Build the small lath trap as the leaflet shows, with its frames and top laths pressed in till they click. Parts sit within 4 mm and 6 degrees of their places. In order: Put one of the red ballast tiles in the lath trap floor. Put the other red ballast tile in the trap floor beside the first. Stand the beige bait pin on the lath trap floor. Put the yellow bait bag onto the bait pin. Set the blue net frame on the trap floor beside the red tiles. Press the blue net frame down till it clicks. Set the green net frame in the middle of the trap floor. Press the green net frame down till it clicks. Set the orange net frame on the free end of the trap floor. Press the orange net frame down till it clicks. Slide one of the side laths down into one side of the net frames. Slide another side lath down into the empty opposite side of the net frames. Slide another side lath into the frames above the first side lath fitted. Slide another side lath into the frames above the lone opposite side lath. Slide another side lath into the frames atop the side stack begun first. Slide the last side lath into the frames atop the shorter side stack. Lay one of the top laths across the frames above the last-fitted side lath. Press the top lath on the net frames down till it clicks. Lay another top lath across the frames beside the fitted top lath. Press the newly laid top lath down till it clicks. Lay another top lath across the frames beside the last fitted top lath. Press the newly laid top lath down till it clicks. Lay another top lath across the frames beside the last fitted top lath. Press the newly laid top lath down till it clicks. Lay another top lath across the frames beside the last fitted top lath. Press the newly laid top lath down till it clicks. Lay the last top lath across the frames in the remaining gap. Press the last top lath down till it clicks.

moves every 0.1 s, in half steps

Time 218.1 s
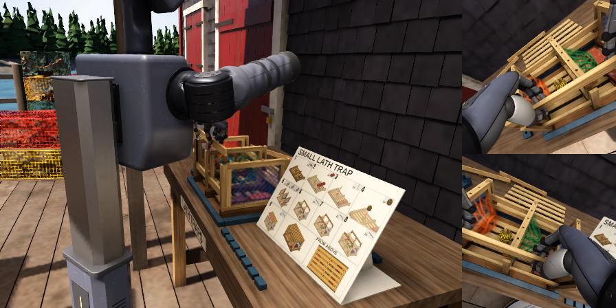C515 R485569551488596526596504528004t515537624i525554626m506556625r490543555l478542551e539502508 L471569589502600493406500466013t515467625i524438625m506440626r490460566l479461559e366514589

Lt500494500i500505500m500506500
Lt500494499i500505500m500506499
Lt500499499i500505500m500501499
Lt500495499i500501500m500503499
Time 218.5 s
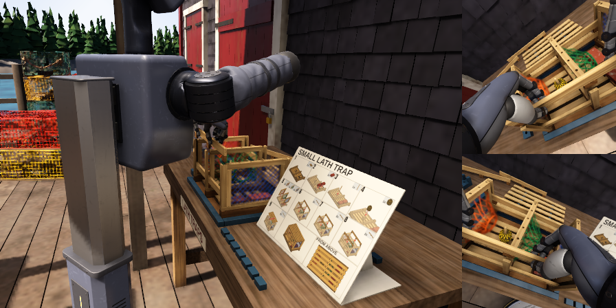C515 R485569551488596526596504528004t515537624i525554626m506556625r490543555l478542551e539502508 L471569589502600493406500466006t515465625i524443626m506444626r490460566l479461559e366514589

Lt501487496i499503498m500506497r500500499l500500499
Lt502479493i498506497m499509496r500500497l501500497
Lt503476491i498510496m499511494
Lr500500497l501499497
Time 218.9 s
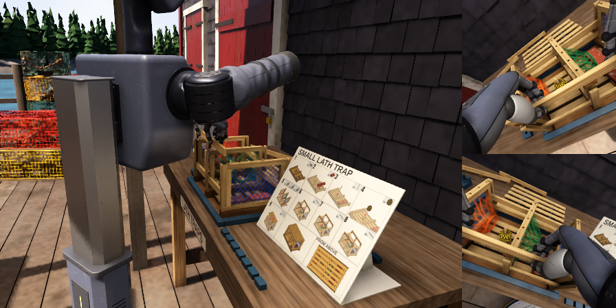C515 R485569551488596526596504528004t515537624i525554626m506556625r490543555l478542551e539502508 L471569589502600493406500466004t515462625i524443625m506444626r490460563l479461557e366514589

Lm499512494r500500497
Rt503521492m500492496 Ll500500498
Lr500500497l500500498
hold
Lr500499497l500499498
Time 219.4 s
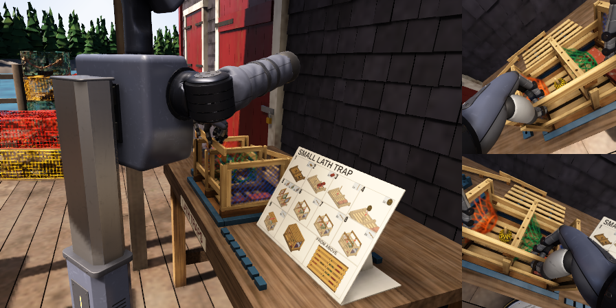C515 R485569551488596526596504528004t515537624i525554626m506556625r490543555l478542551e539502508 L471569589502600493406500466004t515462625i524444625m506444626r490460559l479460554e366514589

R502502499502502499500 L502502499
R499504498500502497500i496486494 L502504499500502497500
R499504498 L500504500r499499499l500499498
R500502500500500497500 L500506500499500498500
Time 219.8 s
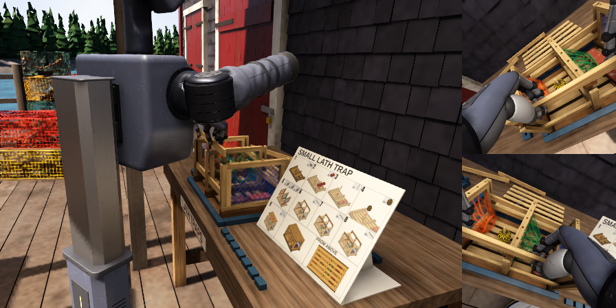C515 R485570550490596526596503527003t515536624i526554626m506556625r490543555l478542551e538502508 L471570589504600494406501467004t515462625i524444625m506444626r490459557l478459552e366514589

R500506500 L500508500
R500508500 L500508500m499511495r500499499
R500510500 L500508500
R500510500 L502510499
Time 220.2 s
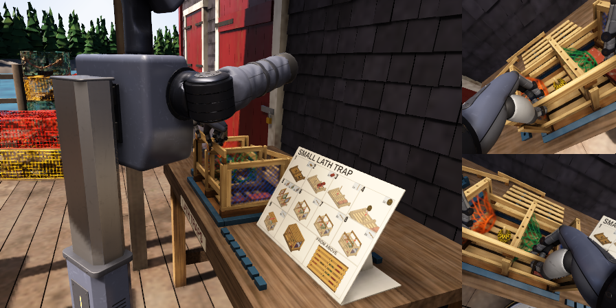C515 R485571550491596526596502527003t515536624i526554626m506556625r490543555l478542551e538503509 L471572589504600493406501467004t515462625i524444625m506444626r490458556l478458551e366515589

R499508498 L502510499
R499508498 L500508500
R500508500 L499508498
R500508500 L500510500
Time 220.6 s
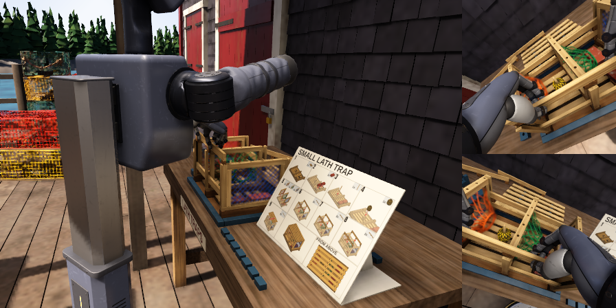C515 R485573550491596526596502527003t515536624i526554626m506556625r490543555l478542551e537504509 L471574589504600493406501467004t515462625i524444625m506444626r490458556l478458551e366516589

hold
hold
hold
Ri494486494m500493497
hold
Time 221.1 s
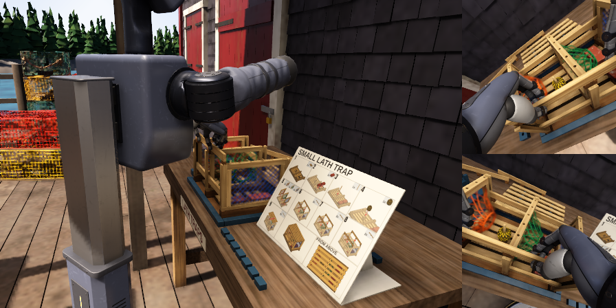C515 R485574550491596526596502527004t515536624i525554626m506556625r490543555l478542551e537505509 L471575589504600493406501467004t515462625i524444625m506444626r490458556l478458551e366516589

hold
R502500499 L500498500
hold
hold
hold
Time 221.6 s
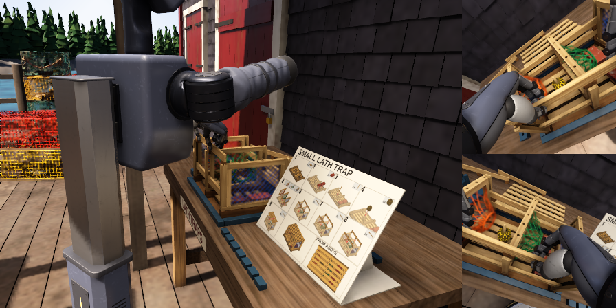C515 R485574550491596526596502527004t514537624i523555626m507556625r490543555l478542551e538505509 L471574589504600493406501467004t515462625i524444625m506444626r490458556l478458551e366516589

R499524498e498506504 L499524498
R500548500 L500548500
R500562500 L500562500
R500566500 L501566502
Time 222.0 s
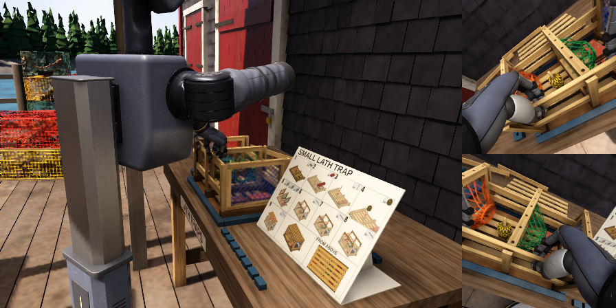C515 R485585550491596526596502527004t514537624i522555626m507556625r490543555l478542551e536509511 L471585588504600493406501467004t515462625i524444625m506444626r490458556l478458551e367519589

R500564500 L500566500
R499556498e503560500 L499558498e510518503
R500542497e508560494 L499542498e510510503
R502528499e504542495 L502526499
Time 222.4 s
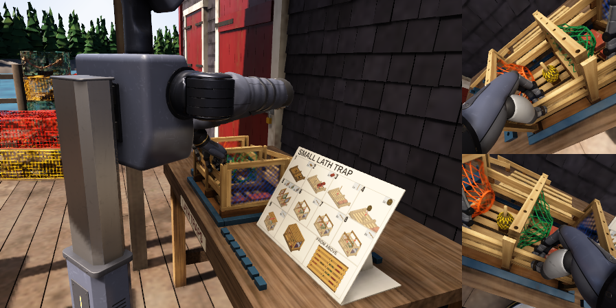C515 R485596550491596526596502527004t514537624i522554626m507556625r490543555l478542551e536521511 L471596588504600493406501467004t515462625i524444625m506444626r490458556l478458551e370523590

R502512499e500522497 L502512499
Re503506498
hold
hold
Rt502516495i499490496m499494498 Lt502483494i498508497m500508496r500499500
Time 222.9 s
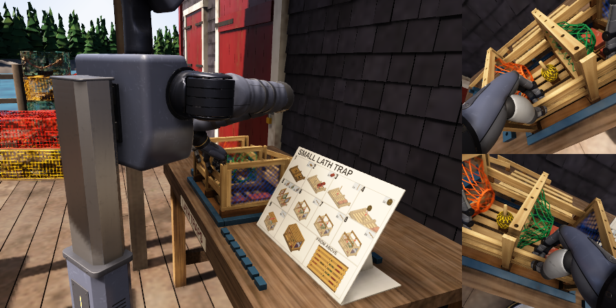C515 R485596550491596526596502527004t514537624i522554626m507556625r490543555l478542551e537524511 L471597588504600493406501467004t515462625i524444625m506444626r490458556l478458551e370524590

Rt501505499i500496499m500498499 Lt500494498i499503499m500503499r500499500
Rt500499500i500501500m500501500 Lt500501500i500499500m500499500r500501500
Rt500498500i499502500m500502500 Lt500502500i500498500m499498500r500501500
R500502500t500497500i500503500m500504500 Lt500503500i500496500m500497500
Rt500497500i500504500m500504500 Lt500503500i500496500m500496500
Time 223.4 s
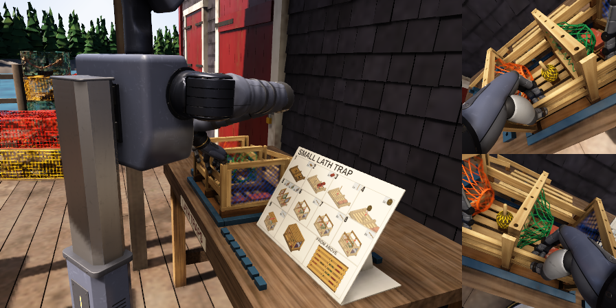C515 R485597550491596526596502527009t514534625i523557626m507558625r490543555l478542551e537524511 L471597588504600493406501467009t515465625i524441625m506441626r490458556l478458551e370524590

Rt500495500i500508500m500505500r500499504l501498504 Lt500506499i500495500m500494499r500500503l500501504
Rt501498499i500506499l500499503 Lt500504499i500497500m500496499r500501504l500501503
Rr500498506l501498506 Lr500501507l501502505
Rt501500500i501501500r500499503l500500503 Ll500500503
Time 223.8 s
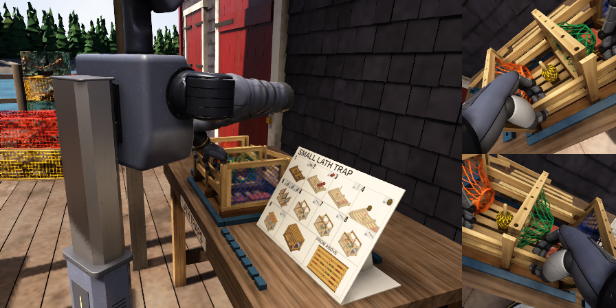C515 R485597550491596526596502527018t515530624i523563625m507563625r490541560l478540555e537524511 L471597588504600493406501467019t514470624i524437625m506436625r490459561l478460554e370524590

R500496500i501500500l500500503 L500496500r500501504l500500503
R500478500r500500502l500500502 L500476500r500500502l500500502
R500456500 L500454500r500500502
R499444498r500500502 L499440498l500500501
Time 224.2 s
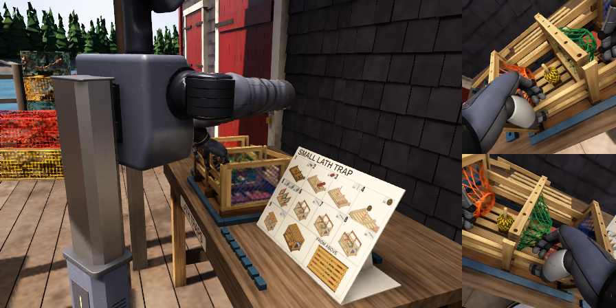C515 R485592551491596526596502527018t515530625i524563625m507563625r490541563l478540558e537522510 L471592589504600493406501466019t515470624i524437625m506436625r490460565l478460558e369522590

R500440497r500500502l501500501e506464498 L500432497l500500501
R502444499r500500502e505462496 L500428500e495486496
R500452500e506470495 L500428500e490474497
R500464500r500500501l500499501e503476498 L500430500l501501501e492464496
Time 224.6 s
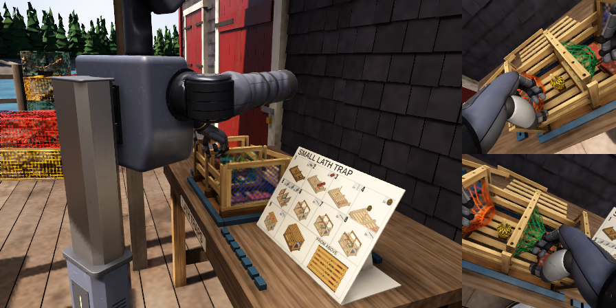C515 R485580550491596526596502527018t515530625i524563625m507563625r490541565l479540559e539514510 L471577588504600493406502467019t515470624i524437625m506436625r490460566l478460559e366517589

R506472501e508482494 L498432504t500503500i500497500m500497500
R529480498497494500500e527482476 L486444524498494501500
R558482496493486498500 L471460548498488501500m500498500
R580480496492482496500 L462490565497484502500
